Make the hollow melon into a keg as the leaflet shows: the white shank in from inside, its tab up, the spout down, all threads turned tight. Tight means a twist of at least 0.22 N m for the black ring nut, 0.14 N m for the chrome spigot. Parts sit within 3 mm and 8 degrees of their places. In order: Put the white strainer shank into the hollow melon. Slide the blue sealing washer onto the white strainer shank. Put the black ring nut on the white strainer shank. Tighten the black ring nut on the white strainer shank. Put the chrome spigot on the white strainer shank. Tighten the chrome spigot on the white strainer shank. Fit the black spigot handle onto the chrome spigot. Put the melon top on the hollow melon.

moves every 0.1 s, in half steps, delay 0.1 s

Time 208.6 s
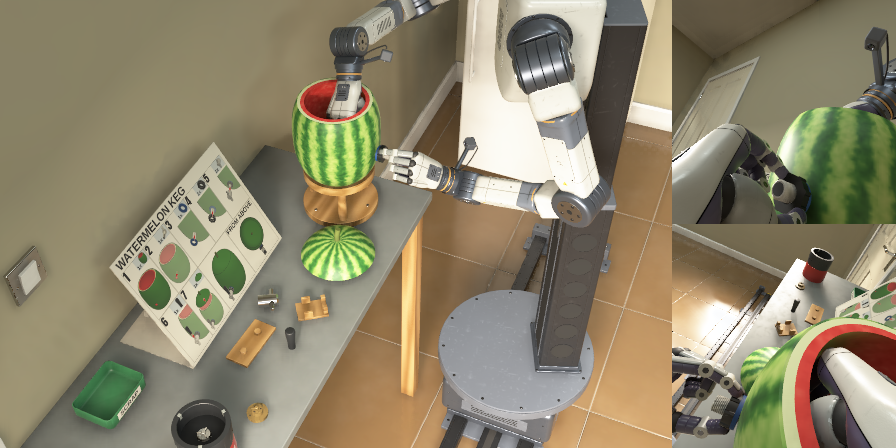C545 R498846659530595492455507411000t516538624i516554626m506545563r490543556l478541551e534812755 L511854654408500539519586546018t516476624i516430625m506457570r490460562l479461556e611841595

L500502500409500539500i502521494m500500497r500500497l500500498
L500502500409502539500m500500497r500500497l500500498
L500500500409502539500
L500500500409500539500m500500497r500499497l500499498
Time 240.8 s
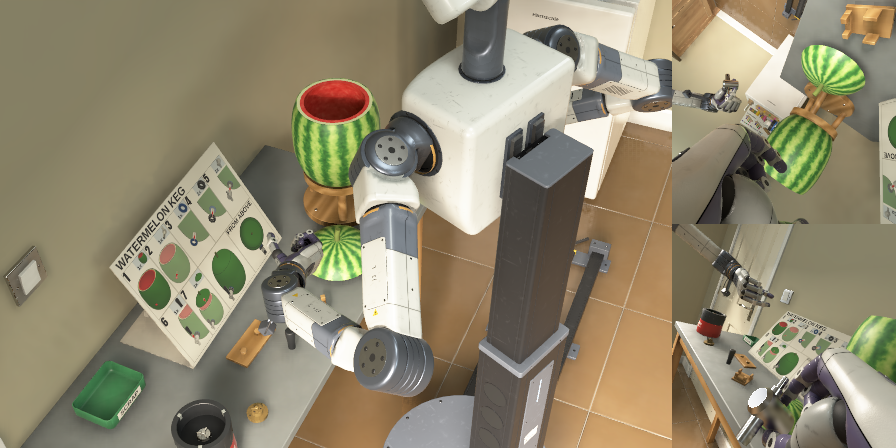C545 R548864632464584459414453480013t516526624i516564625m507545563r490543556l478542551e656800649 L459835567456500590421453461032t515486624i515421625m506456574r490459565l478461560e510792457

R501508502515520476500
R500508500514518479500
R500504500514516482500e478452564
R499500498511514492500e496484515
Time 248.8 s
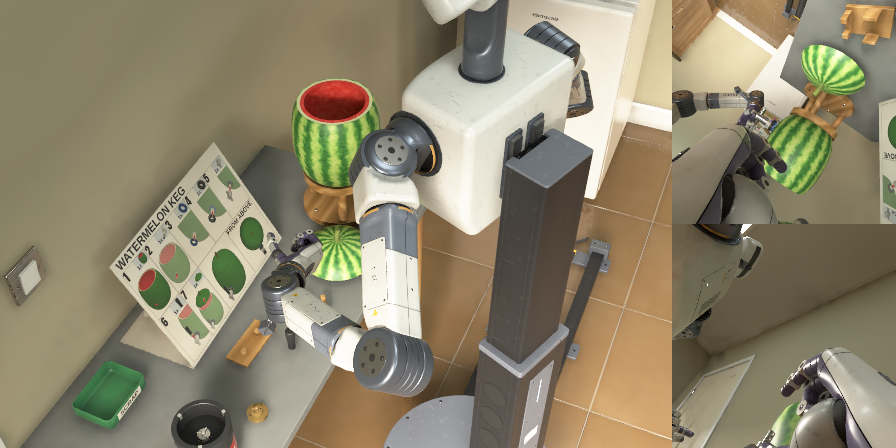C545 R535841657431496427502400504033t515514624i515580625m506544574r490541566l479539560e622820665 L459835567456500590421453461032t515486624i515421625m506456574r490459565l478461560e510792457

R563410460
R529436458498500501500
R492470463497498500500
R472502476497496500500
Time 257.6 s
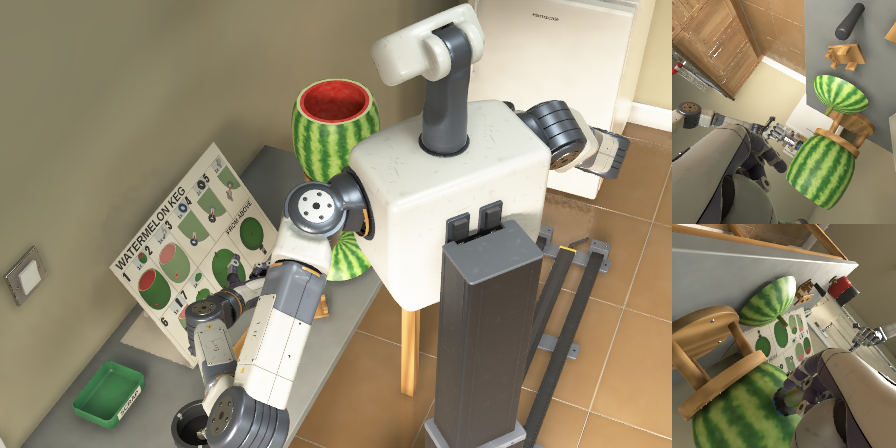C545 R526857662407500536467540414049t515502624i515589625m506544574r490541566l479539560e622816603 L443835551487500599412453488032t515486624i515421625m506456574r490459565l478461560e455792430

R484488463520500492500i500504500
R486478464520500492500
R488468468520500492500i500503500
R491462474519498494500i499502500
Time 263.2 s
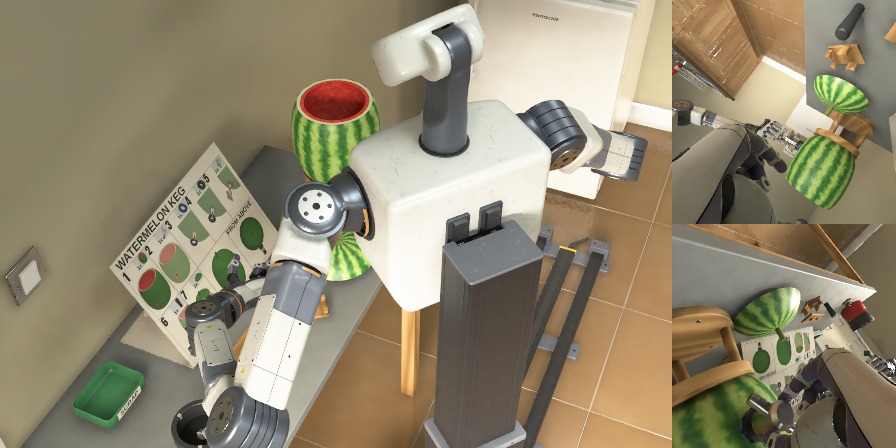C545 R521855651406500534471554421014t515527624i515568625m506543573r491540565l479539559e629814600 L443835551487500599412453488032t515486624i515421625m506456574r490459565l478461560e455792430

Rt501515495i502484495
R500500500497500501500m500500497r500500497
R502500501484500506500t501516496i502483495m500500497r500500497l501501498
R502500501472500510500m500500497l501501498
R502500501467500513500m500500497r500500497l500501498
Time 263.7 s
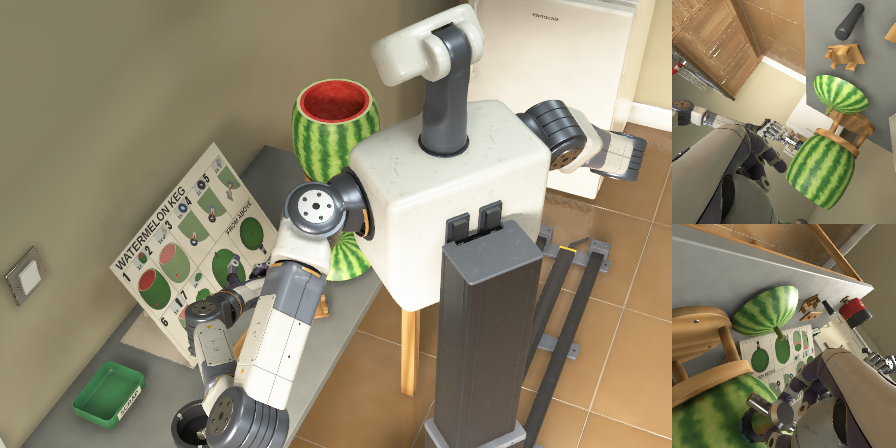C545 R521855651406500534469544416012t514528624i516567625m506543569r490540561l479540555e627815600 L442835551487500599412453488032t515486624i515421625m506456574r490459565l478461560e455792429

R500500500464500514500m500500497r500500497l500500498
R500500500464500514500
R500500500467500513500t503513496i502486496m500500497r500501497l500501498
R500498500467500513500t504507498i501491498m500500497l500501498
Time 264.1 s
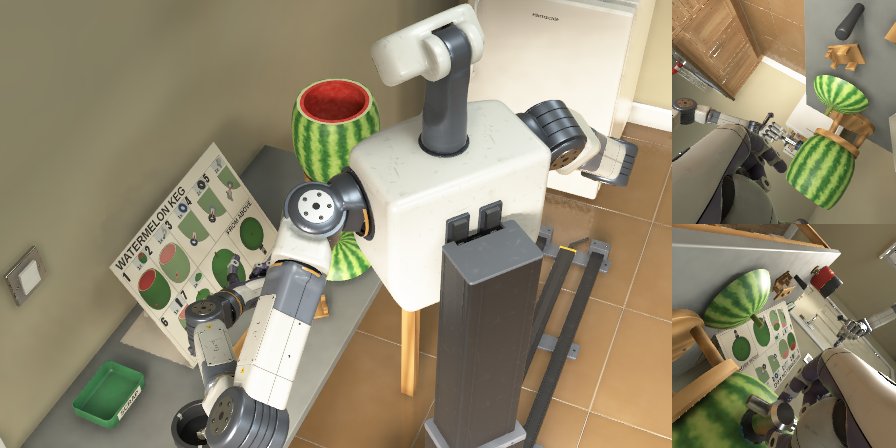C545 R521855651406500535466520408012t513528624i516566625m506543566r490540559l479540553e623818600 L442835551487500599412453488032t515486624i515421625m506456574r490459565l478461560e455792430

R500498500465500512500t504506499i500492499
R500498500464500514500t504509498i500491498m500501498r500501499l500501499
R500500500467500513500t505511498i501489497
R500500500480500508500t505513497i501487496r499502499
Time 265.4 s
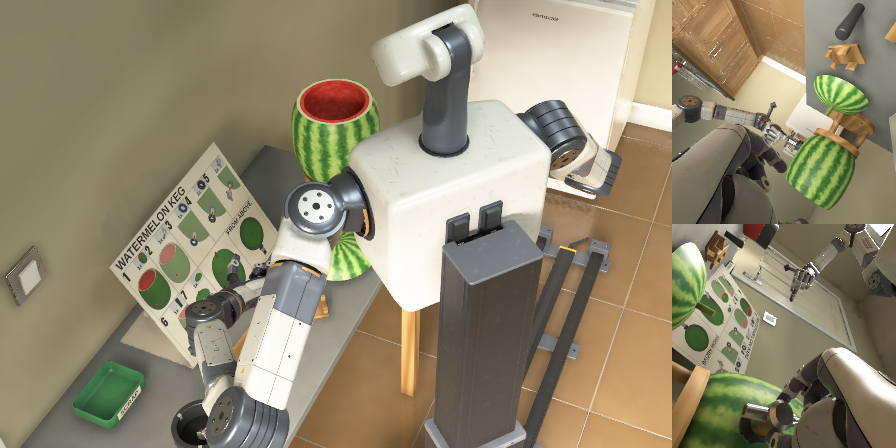C545 R521855651406499534467474409012t512528624i516566625m506545563r490543556l478542551e616823599 L442835551487500599412453488032t515486624i515421625m506456574r490459565l478461560e455792430

Rt509516495
hold
hold
R502500501492500502500t510517495i501485495
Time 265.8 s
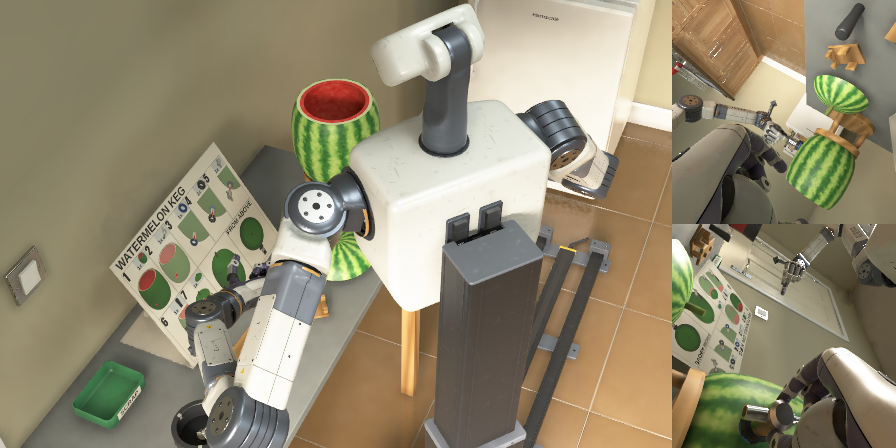C545 R521855651406499534467470410012t512528623i516566625m506545563r490543556l478542551e616824599 L442835551487500599412453488032t515486624i515421625m506456574r490459565l478461560e455792430

R502500501487500505500
R500500500489500505500
hold
hold
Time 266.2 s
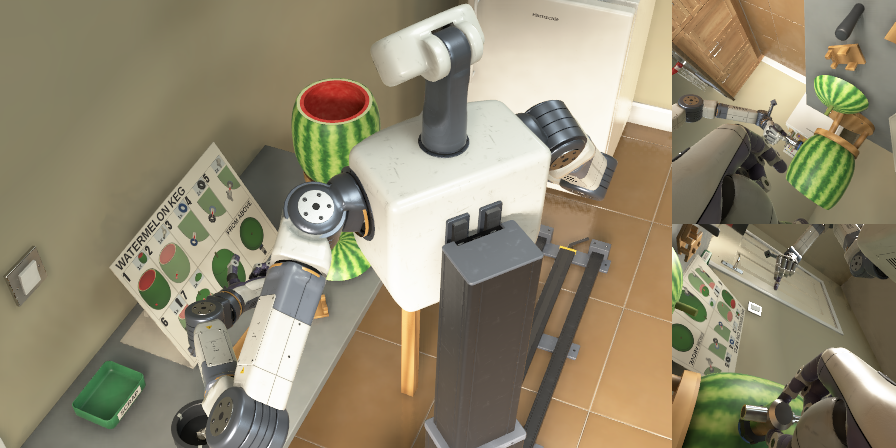C545 R521854651406499534468464412012t513528623i516565625m506545563r490543556l478542551e615824599 L443835551487500599412453488032t515486624i515421625m506456574r490459565l478461560e455792430

hold
Rt505509498i500493498
Rt501500500i501500500
Rt500498500i500502500
Rt500496500i500504500
R500502500t501492500i500507500m500499503r500499502l500499501
Rt502492500i500508500m500499507r501497503l501498505
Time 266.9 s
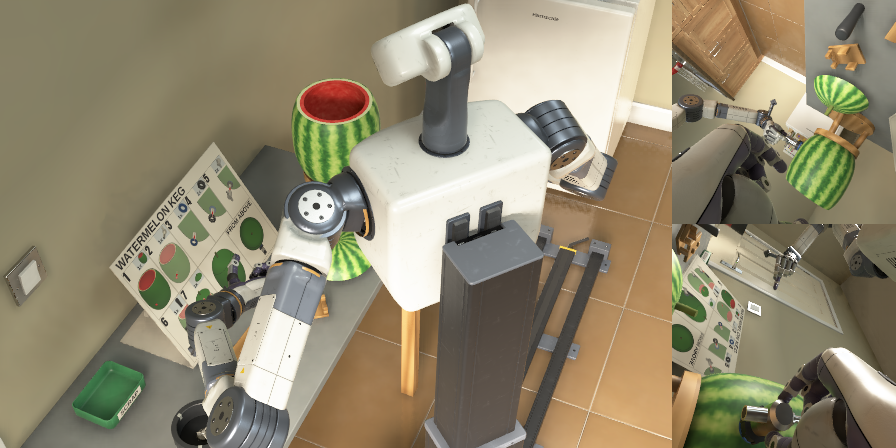C545 R521855651406499534468464412019t513524624i516570625m506545563r490542556l478542551e615824599 L442835551487500599412453488032t515486624i515421625m506456574r490459565l478461560e455792430

Rt502495501i500505501m500498507r500498506l500498503
Rm500499507r500499504l501498505
Rm500500505l500500503
Rr500500502
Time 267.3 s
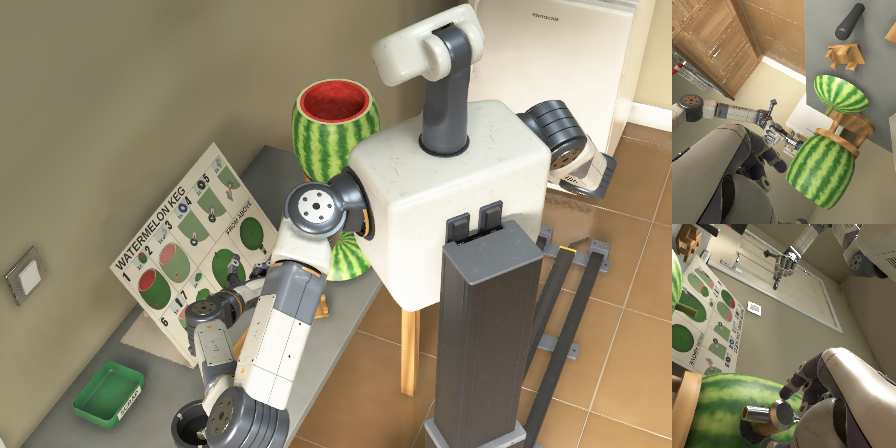C545 R521855651406499534468464412026t515518625i516575626m506543572r490540562l478539557e614824599 L442835551487500599412453488032t515486624i515421625m506456574r490459565l478461560e455792430

Rr500500502l500500502
Rm500500501r500500502
Rr500500502
Rt500512500i500487500r500500503l501499501
R501498498
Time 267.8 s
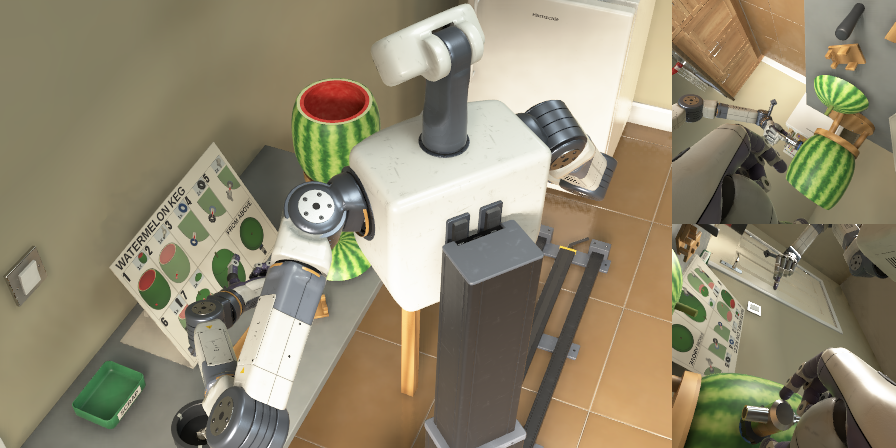C545 R521855651406499534468464412023t515521625i515573626m506544574r490540565l478539559e614824599 L442835551487500599412453488032t515486624i515421625m506456574r490459565l478461560e455792430

Rt500509500i500490500
Rt501506498i501493497m500500499r500500499
Rt501514496i502486495m500500497r500500497l500501498
Rt502521493i503480492l501500497
R501500498493500503500m500500497r500500497
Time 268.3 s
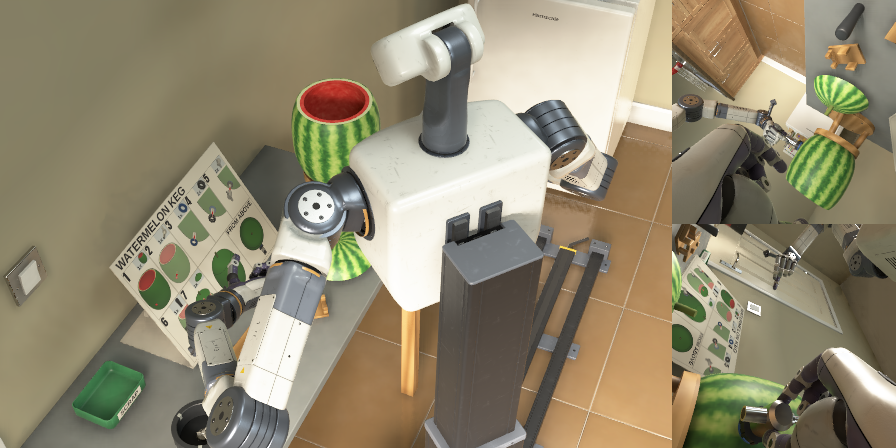C545 R521854651406499534468464412013t515527624i516565625m506544572r490540564l479539558e615824599 L442835551487500599412453488032t515486624i515421625m506456574r490459565l478461560e455792430

R501500498481500506500m500500497r500500497l501501497
R501500498472500510500m500500497r500500497l501500498
R501500498468500512500m500500497r500500497l500500498
R503500499476500510500t505520494i502481494m500500497r500500497l500500498
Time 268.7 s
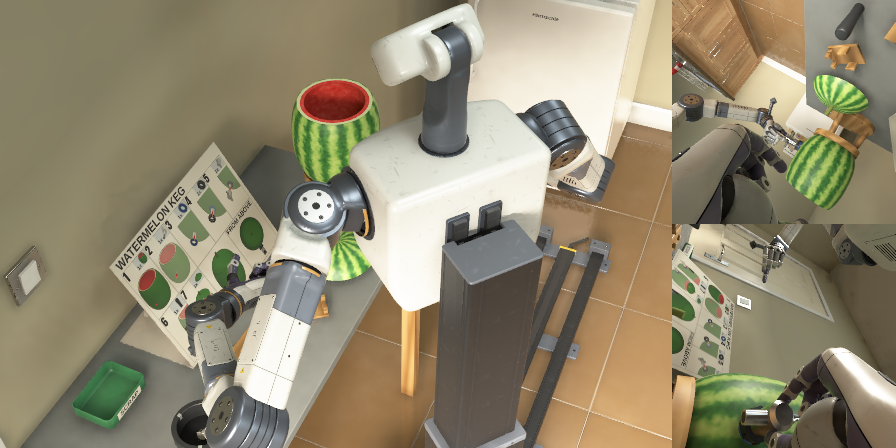C545 R521854651406500534470450419012t512527624i516565625m507544569r490540561l479539555e612826597 L442835551487500599412453488032t515486624i515421625m506456574r490459565l478461560e455792430

hold
Rt508520494i502482494m500500497r500501498l500501498
hold
R502498501497500501500
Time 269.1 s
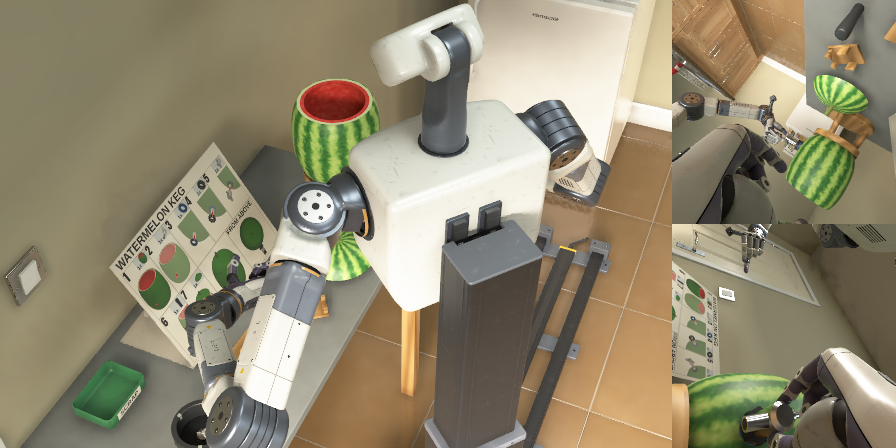C545 R521855651406499534472443423012t510527624i516564625m507544565r490540558l479540553e611827597 L442835551487500599412453488032t515486624i515421625m506456574r490459565l478461560e455792429

Rt509521494m500501498r500501499l500501499
R503498499
R503498499493500503500
R503498499484500506500t510521494r499501499l500501499
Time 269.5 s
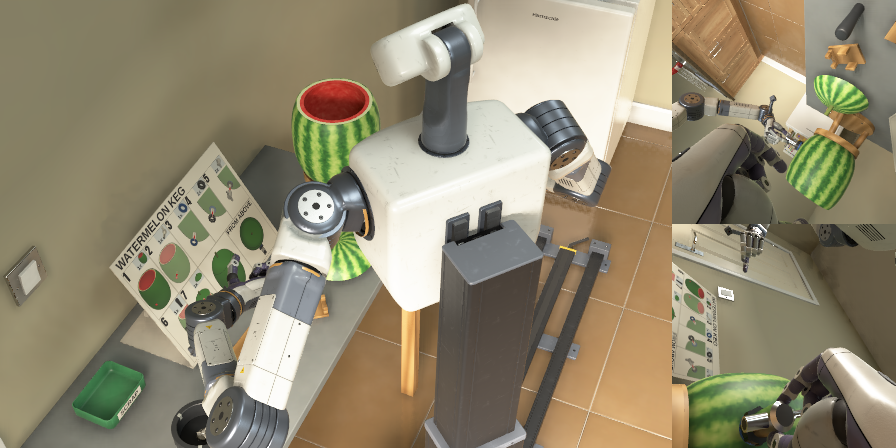C545 R521855651406500534472442423012t511527624i516564625m507545563r490541557l478541552e611827597 L442835551487500599412453488032t515486624i515421625m506456574r490459565l478461560e455792429

R503498499483500508500
R503498499489500505500
Rt511521493r500501499
hold
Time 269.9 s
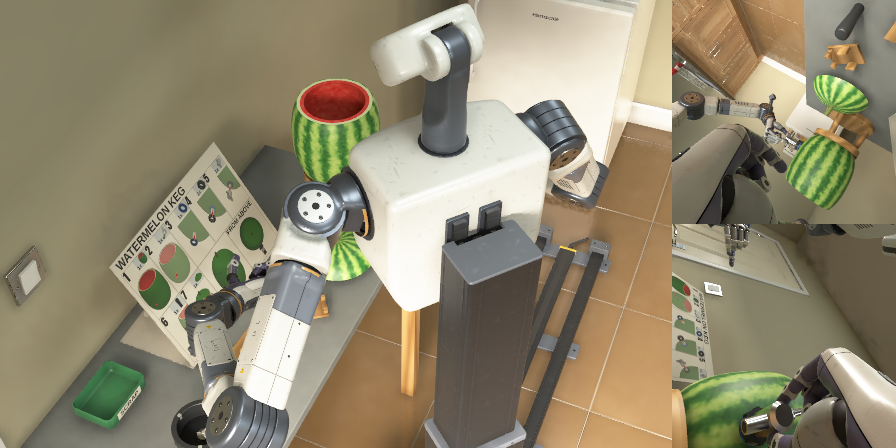C545 R521854651406500534474435429012t511527624i516564625m507545563r490542556l478542551e611828596 L442835551487500599412453488032t515486624i515421625m506456574r490459565l478461560e455792429

hold
Rt506511498i500491498
Rt499500500i500500501
Rt500498500i500502500
Rt500496500i501504500
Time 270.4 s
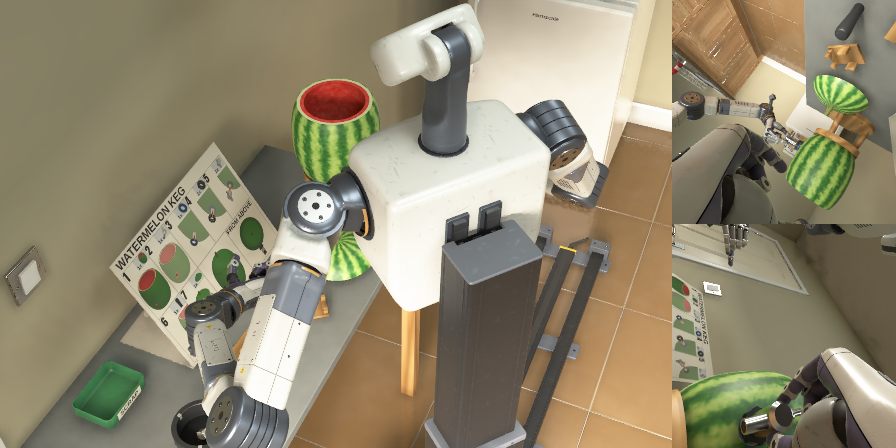C545 R521854651406500534475434429015t511526624i516565626m507545563r490543556l478542551e611828596 L442835551487500599412453488032t515486624i515421625m506456574r490459565l478461560e455792430

R500502500t501492500i500509499m500499503r500498502l500499501
Rt503492500i499509500m500500506r500499504l501497503
Rt503495500m500500506r500497505l500499504
Rt503499500m500500506r500499506l500499503
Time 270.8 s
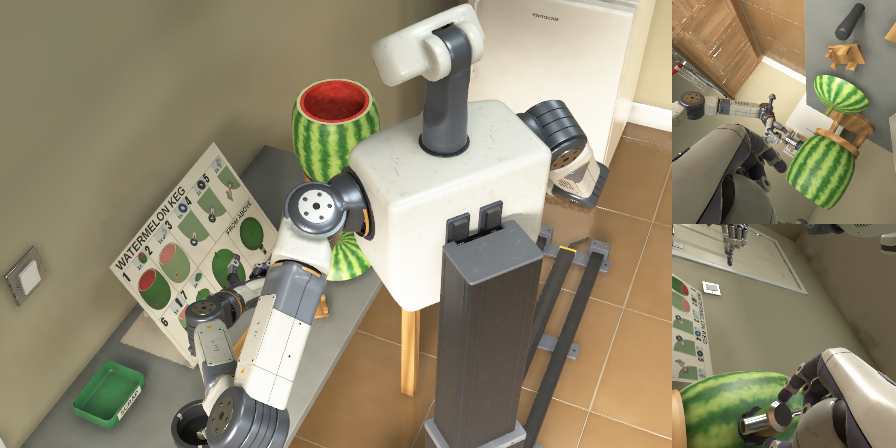C545 R521854651406500534475434429026t513518624i516574625m507544567r490541558l478540553e611828596 L442835551487500599412453488032t515486624i515421625m506456574r490459565l478461560e455792430

Rm500499505l501499506
Rm500499504r500501503
R511500495r500500502
R531500487r500500502
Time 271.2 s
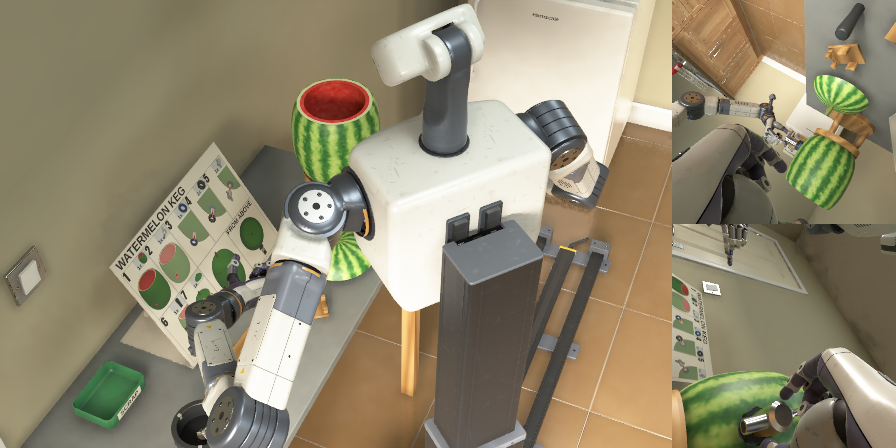C545 R522854651406500534475434429027t515518624i515575626m507543573r490540564l479539559e611828596 L442835551487500599412453488032t515486624i515421625m506456574r490459565l478461560e455792430

R542500471492502494500m500500501r500500502
R536502452480506484500e582476462
R512504433468508476500e591468456
R484506421460508470500e579466459
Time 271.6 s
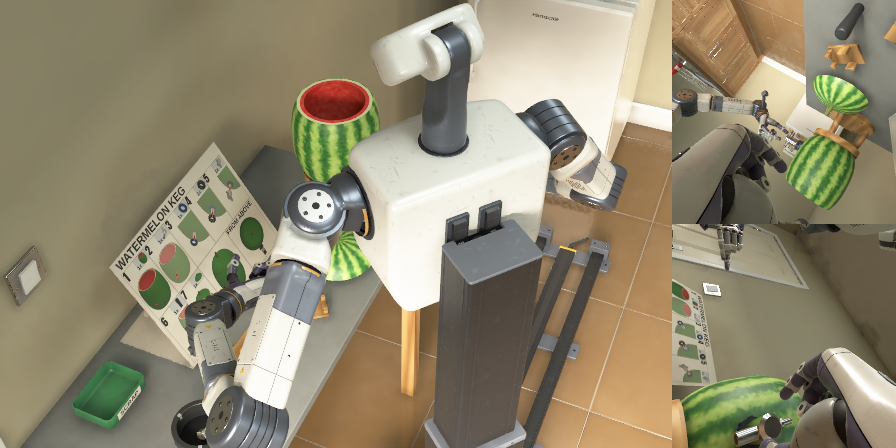C545 R528855643408511536467430437026t515518624i515575626m507543574r490540566l479539559e626823589 L443835551487500599412453488032t515486624i515421625m506456574r490459565l478461560e455792430

R463506416455510467500e563468465
R451506416454510464500e546470476
R445506414454510464500
R439506412453510466500
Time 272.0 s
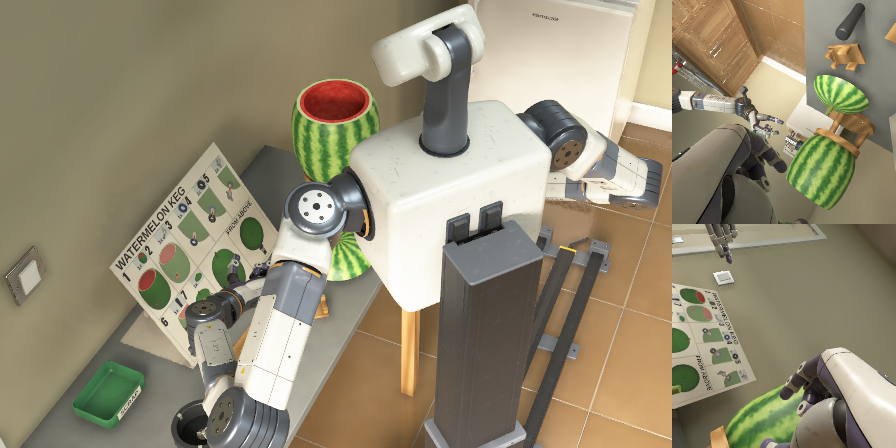C545 R521858626417545534445425464027t515518624i515575626m507543574r490540566l479539559e637817583 L442835551487500599412453488032t515486624i515421625m506456574r490459565l478461560e455792430

R435508412453510466500
R427506409454510464500
R422506408456510465500
R418508410458510466500
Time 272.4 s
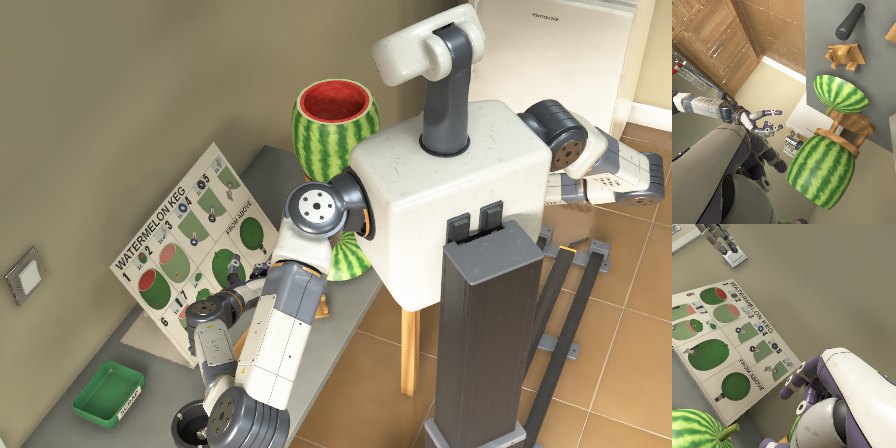C545 R507861606435573519425435494026t515518624i515575626m507543574r490540566l479539559e632819588 L443835551487500599412453488032t515486624i515421625m506456574r490459565l478461560e455792430

R416510411458508466500
R416510414461508468500
R415508412463508470500
R413508414462508471500
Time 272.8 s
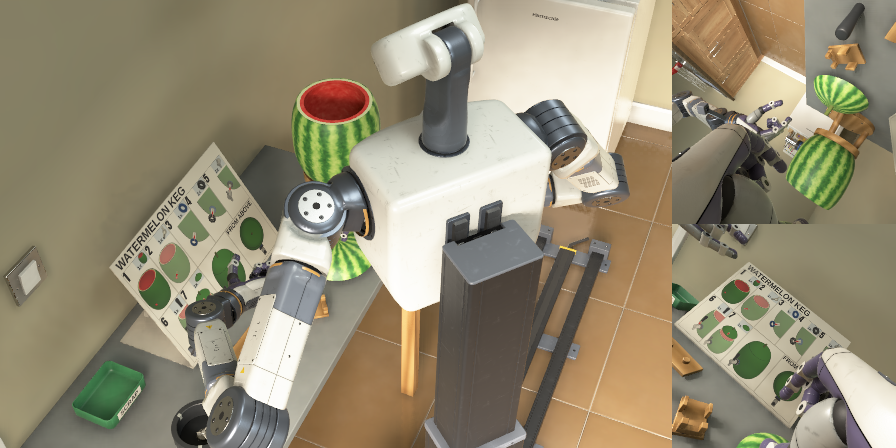C545 R490864586455589498412456516026t515518624i515575626m507543574r490540566l479539559e612829593 L443835551487500599412453488032t515486624i515421625m506456574r490459565l478461560e455792430

R412510416464508471500
R411510417466508472500
R410510416466508475500
R410510419468508476500
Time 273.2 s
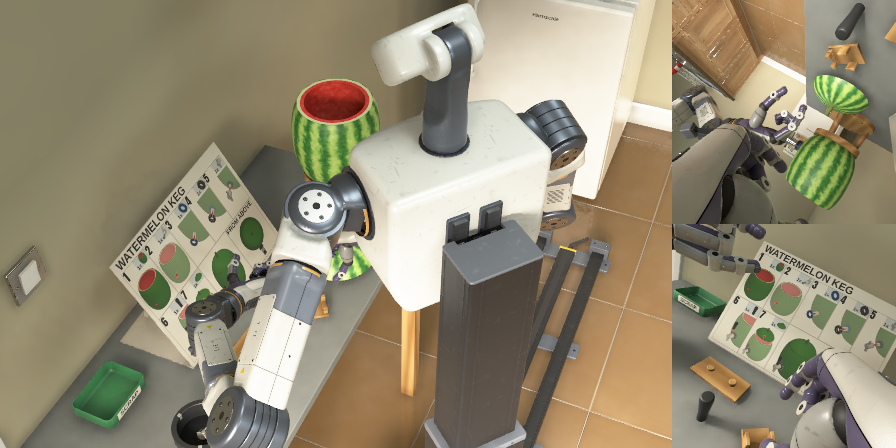C545 R471866566473593475407481530026t515518624i515575626m507543574r490540566l479539559e584839586 L442835551487500599412453488032t515486624i515421625m506456574r490459565l478461560e455792430

R423528432473506479500
R449556458483504486500
R476570479493502493500
R493560493
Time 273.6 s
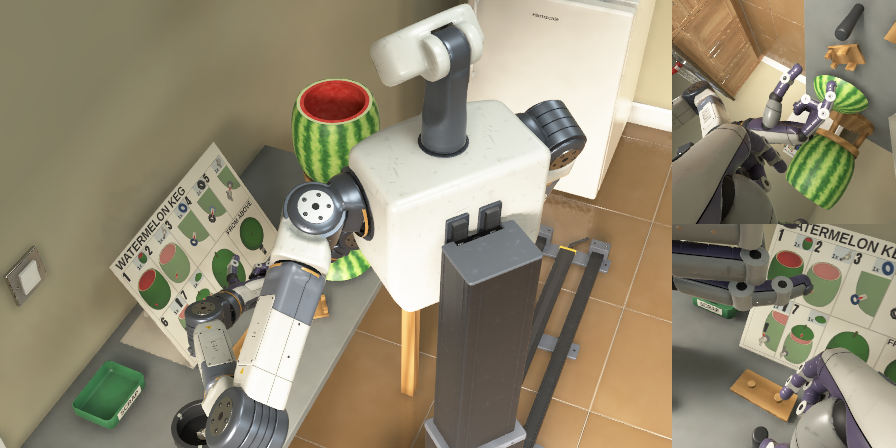C545 R457876553485590460406500535026t515518624i515575626m507543574r490540566l479539559e569841578 L442835551487500599412453488032t515486624i515421625m506456574r490459565l478461560e455792429

R500536500e503502499
R502516501
hold
hold
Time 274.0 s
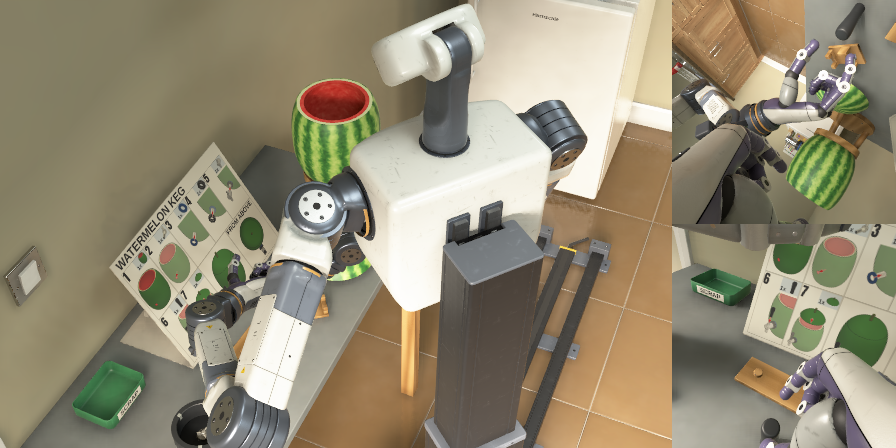C545 R457881553485591460406500535026t515518624i515575626m507543574r490540566l479539559e569842578 L443835551487500599412453488032t515486624i515421625m506456574r490459565l478461560e455792429

hold
R497514501t501503500i500497500
R494528501t501509499i501491499m500500498r500500498l500501499
R494534501t500504500i500496500m499500500r499500500l500501500
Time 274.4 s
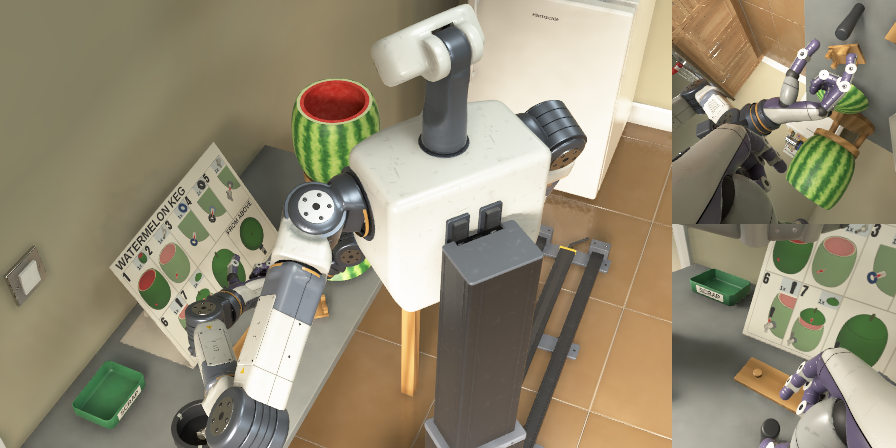C545 R457883553485591460407500535024t515519624i515574626m507543574r490540566l479539559e569842577 L443835551487500599412453488032t515486624i515421625m506456574r490459565l478461560e455792429

R496532502t501510498i501490498m500500498r500500498l500500499
R497528501t499498500i499503500m500500501r500500501l500500501
R500522500
R500514500i499506501l500500501
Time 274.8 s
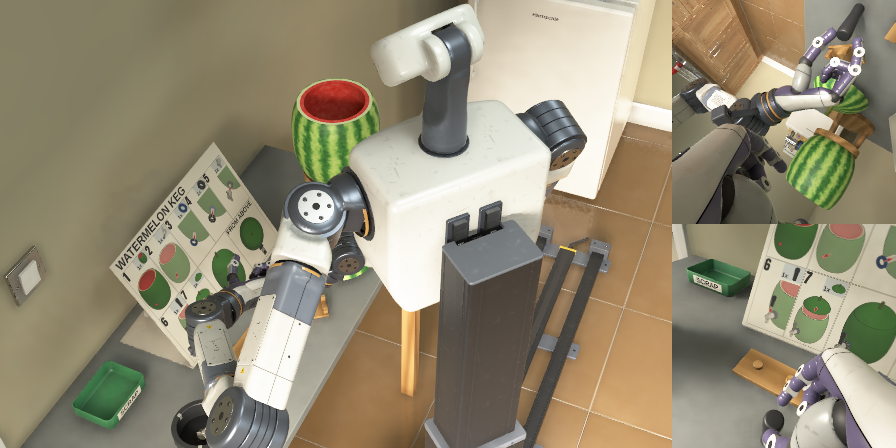C545 R456889553485591460406500535015t515526623i516568625m506543573r490540565l479539559e568842576 L442835551487500599412453488032t515486624i515421625m506456574r490459565l478461560e455792429

Rt500497501
hold
hold
Rt500506500i500495500
hold
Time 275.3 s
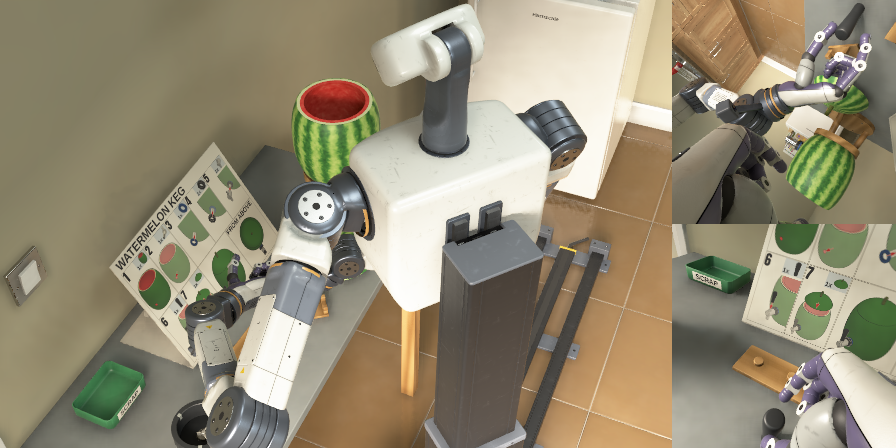C545 R456891553485591460406500535022t515521624i515572625m506543574r490540566l478539560e568842576 L442835551487500599412453488032t515486624i515421625m506456574r490459565l478461560e455792429

Ri500495500
Rt500504500i500495500
Rt500504500i500495500
Rt500504500i500495500
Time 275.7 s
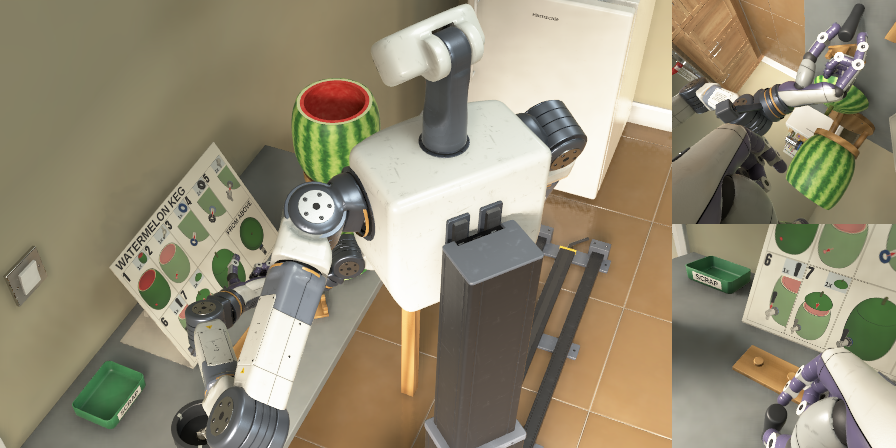C545 R456890553485591460407500535012t515528624i515566626m506543574r490540566l478539560e568842576 L442835551487500599412453488032t515486624i515421625m506456574r490459565l478461560e455792429

Rt500504500i500495500
Rt500503499i500496499
Rt500508497i501491497m500500498r500500498l501500498
Rt501514495i502486495m500500497r500500497
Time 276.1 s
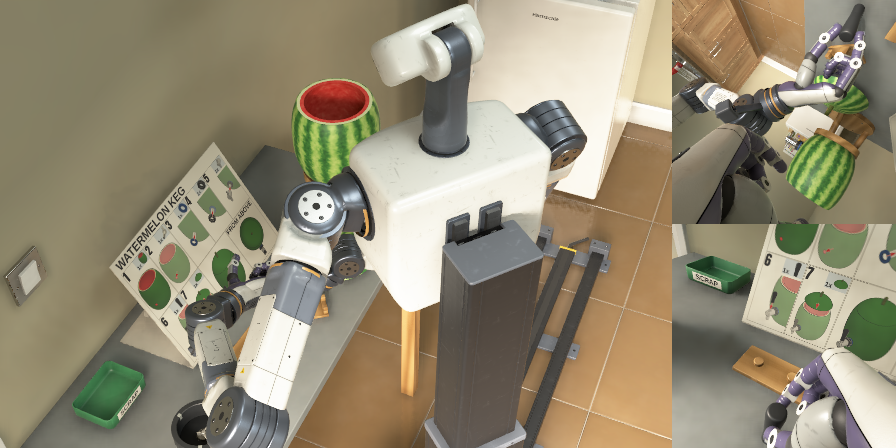C545 R456890553485591460407500535009t515529625i515563626m506543574r490540566l478539560e568842576 L442835551487500599412453488032t515486624i515421625m506456574r490459565l478461560e455792429

Rt502515495m500500497l501500497
Rt502516495i502486495m500500497r500500497
R500494500m500500497r500500497l501500497
R500482500i503485495m500500497
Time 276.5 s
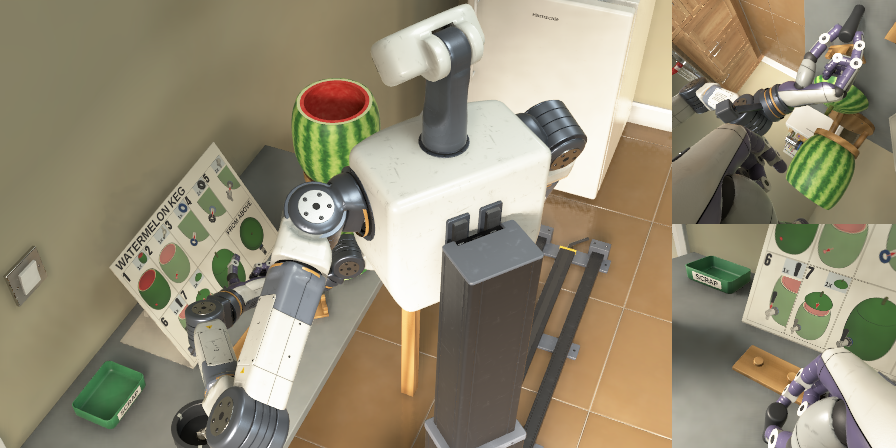C545 R456890553485591460407500535007t515531624i515562625m507544570r490540562l479539557e568842576 L442835551487500599412453488032t515486624i515421625m506456574r490459565l478461560e455792429

R500462500m500500497r500500497l500500498
R502440501t502516495m500500497l500500498
R500420500m500500497r500501497l500500498
R500406500m500500497l500501498e487490523
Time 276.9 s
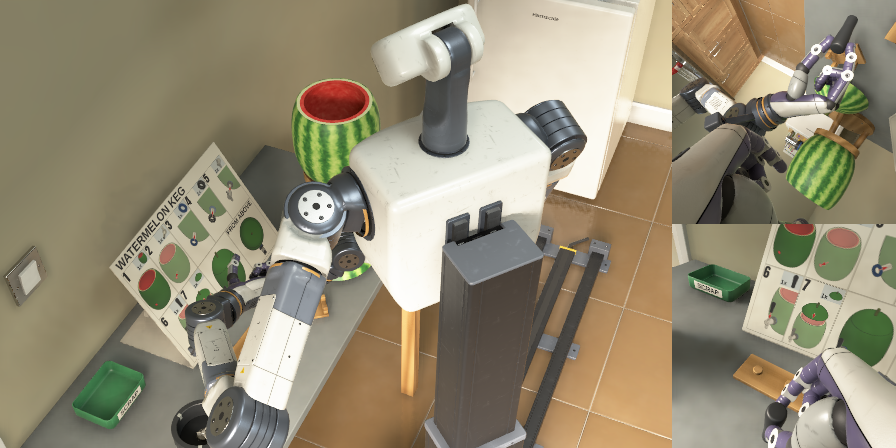C545 R456880553484591460407500536007t515531624i517562625m507544567r490540559l479539554e568842578 L442835551487500599412453488032t515486624i515421625m506456574r490459565l478461560e455792429

R500410500e484488523
R500434500498498499500m500501498r500501498l500501499e485492514
R500462500
R500484500
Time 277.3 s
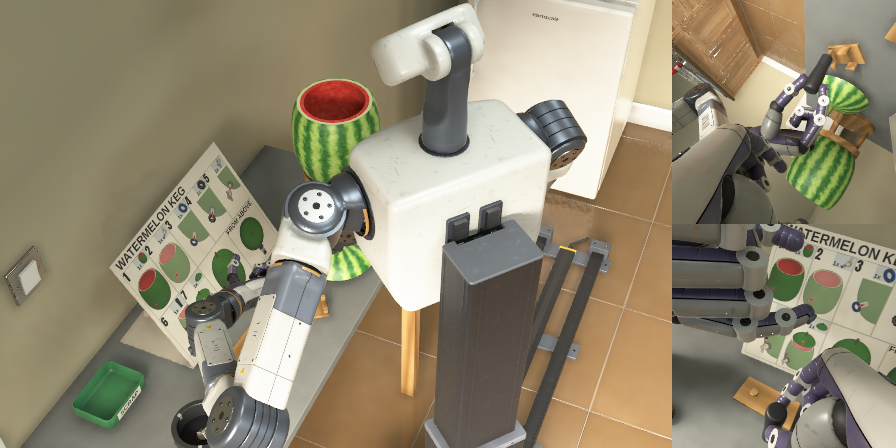C545 R456864553485590460406500535007t515531624i517562625m507544564r490541557l479541552e566840581 L442835551487500599412453488032t515486624i515421625m506456574r490459565l478461560e455792430

Rm500501499r499502499l500501499
hold
hold
R511492520501508498500
R527484542499516497500t503516496
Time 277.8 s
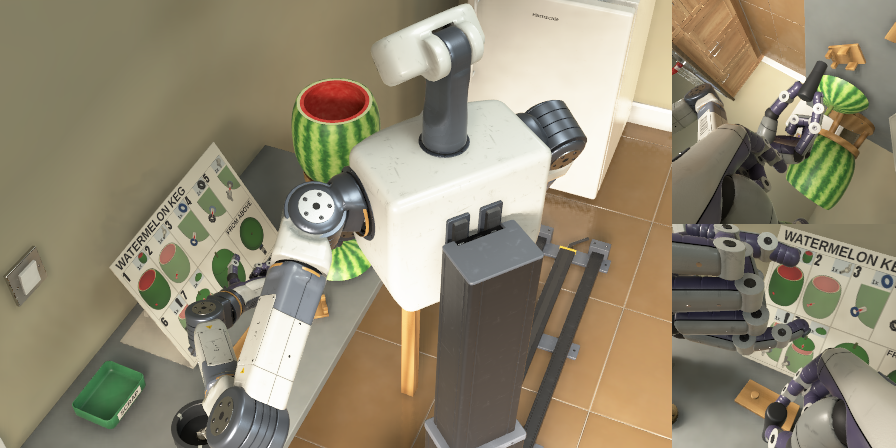C545 R457862555485591460407500537008t515531624i517562625m507545563r490543556l478542551e566840581 L442835551487500599412453488032t515486624i515421625m506456574r490459565l478461560e455792430

R547476566498524496500
R559468584497530493500
R565464596499536494500
R568462600499538494500
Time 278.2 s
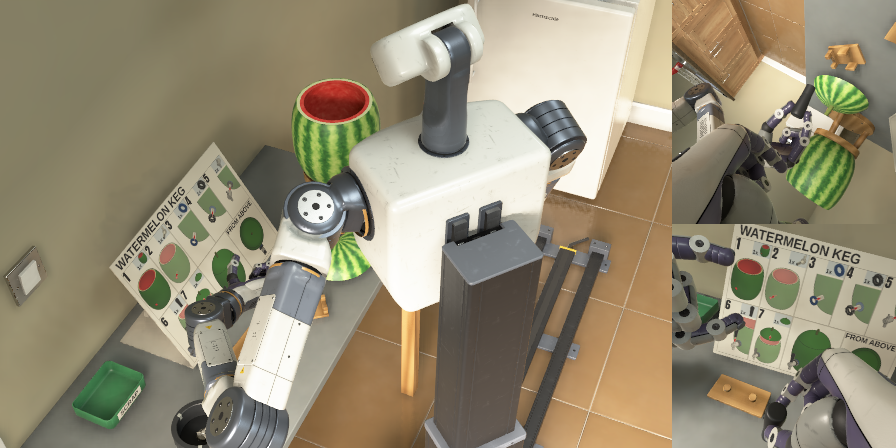C545 R466857569480590462415504553008t515531624i517562625m507545563r490543556l478542551e577840584 L443835551487500599412453488032t515486624i515421625m506456574r490459565l478461560e455792430

R568462602501540496500e552492523
R566462601501540496500
R570460604502540497500
R571460602502540497500
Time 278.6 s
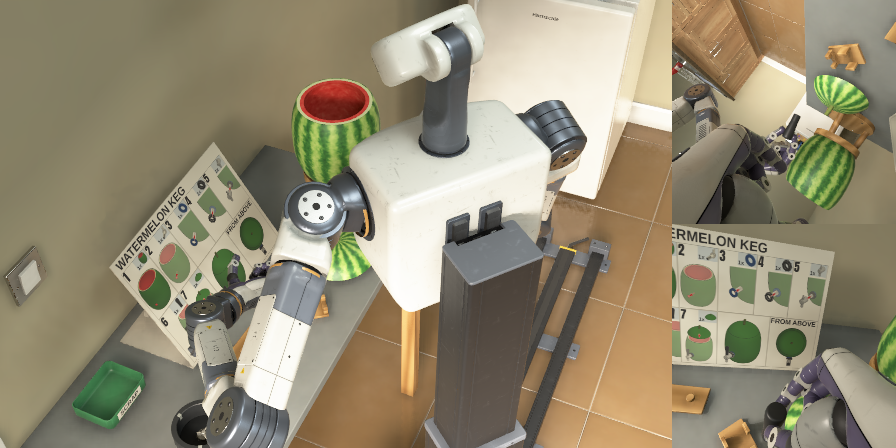C545 R481849591473591469435506575008t515531624i517562625m507545563r490543556l478542551e587838588 L442835551487500599412453488032t515486624i515421625m506456574r490459565l478461560e455792429

R569462601504540498500
R569462601506540499500
R568462600507540500500e537482520
R569460601506540502500t503516495i501485495
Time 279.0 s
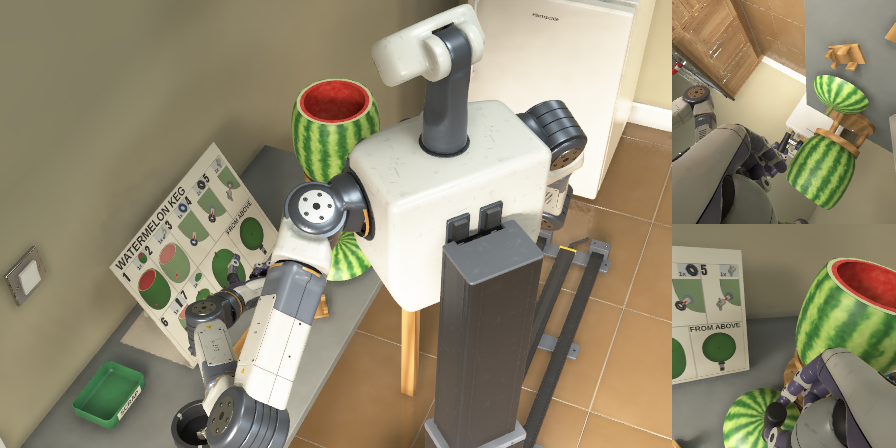C545 R495840613466592481460503591008t515531624i517562625m507545563r490543556l478542551e596835592 L442835551487500599412453488032t515486624i515421625m506456574r490459565l478461560e455792429

R568460600508538503500
R568462600508538503500
R568462600509540504500
R565466593511538505500
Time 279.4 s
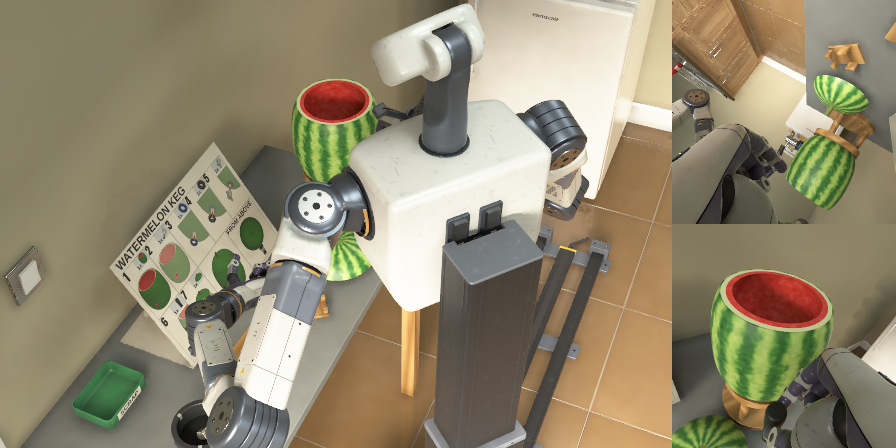C545 R510832635460592497487498599008t516531624i515562625m507545563r490543556l478542551e602832595 L443835551487500599412453488032t515486624i515421625m506456574r490459565l478461560e455792430

R555476579511532505500e522486510
R541490560508524503500
R524510536504514501500
R508526513
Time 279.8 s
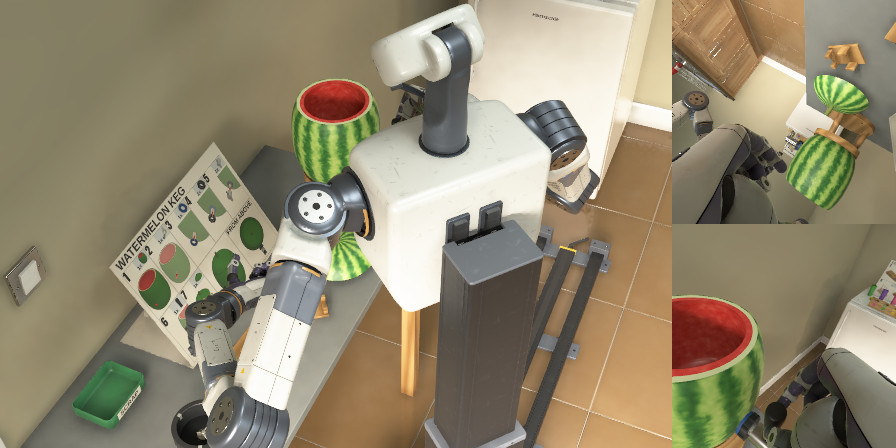C545 R521828651458590511509491599008t516531624i515562625m507545563r490543556l478542551e606830596 L443835551487500599412453488032t515486624i515421625m506456574r490459565l478461560e455792429

R500522500
hold
hold
hold
